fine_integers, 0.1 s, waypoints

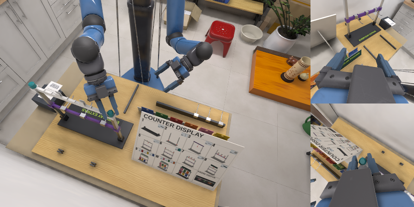R 749 84 1201, 50 35 -79, 58 -81 0, 32. L 508 238 1113, 46 -69 -56, -83 -55 0, 94. Base. Camera 985 257 1763, -48 -4 -88, -18 98 5
74895,8384,120134,-26722,-8545,-9042,3168,50760,23794,111298,21485,-11553,11482,9365,0,0,0

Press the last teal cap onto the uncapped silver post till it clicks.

74946,8399,120058,-26710,-8515,-8958,3749,50841,23743,111235,21489,-11552,11477,9381,23,69,3
